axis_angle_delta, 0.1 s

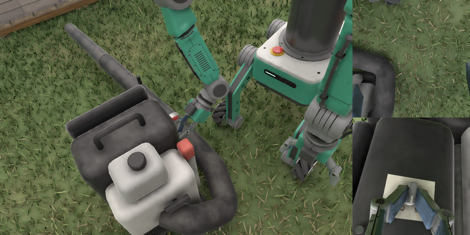R 485 -175 227, 75 -16 -64, 24 97 4, 11. L 410 236 405, 0 0 -100, 0 100 0, 116. Base. Camera 807 313 1114, -33 -50 -80, -70 70 -15

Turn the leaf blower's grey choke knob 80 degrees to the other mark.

right position: 0.0 -0.2 0.0; rotation: 0.97 -0.22 -0.05 9.5; gripper: 0.0
left position: 0.0 0.0 0.0; rotation: 0.96 -0.28 -0.02 0.1
